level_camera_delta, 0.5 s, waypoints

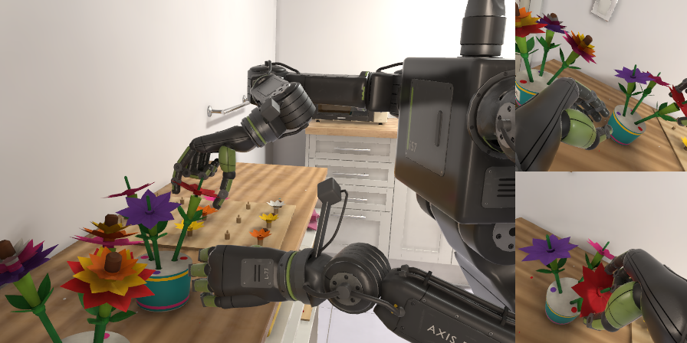R -101 233 804, -31 93 -18, -94 -27 19, 40, tips 15 8 125, 15 84 126, 6 44 70, -10 40 63, -22 39 57. L -52 289 642, -36 40 84, 93 16 32, 11, tips 15 -34 124, 21 -60 125, 4 -60 125, -12 -60 122, -28 -62 109. Base. Camera 419, 0 23 97, 100 -1 0

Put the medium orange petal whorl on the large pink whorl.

R501496501500500500515t500490500i500512500m500500503r500500503l501500503 L500500500500500500499t500500500i500500500m500500500r500500500l500500500 B500500500
